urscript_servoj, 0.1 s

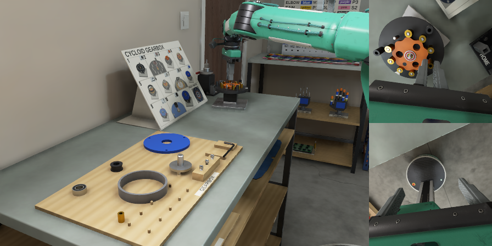R joints 142 42 -100 125 -44 89 -100, 347 -140 377, 0 1 -100, 0 -100 -1, 110. L joints 96 -8 -105 47 -75 83 -76, 703 -106 115, 0 1 -100, 77 -63 0, 12. Torso joints 619. Base. Camera -23 1126 403, 59 -74 -33, -78 -62 0
servoj([2.4841, 0.7305, -1.7428, 2.1863, -0.7649, 1.5591, -1.7469]) # right
rq_move(0) # right
servoj([1.6791, -0.1341, -1.8260, 0.8235, -1.3153, 1.4491, -1.3291]) # left
rq_move(228) # left
set_torso([0.619])
set_base([0.000, 0.000, 0.0000])

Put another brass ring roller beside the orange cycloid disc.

servoj([1.6721, -0.1333, -1.8287, 0.8239, -1.3182, 1.4427, -1.3295]) # left
rq_move(254) # left
set_base([0.000, 0.000, -0.0004])
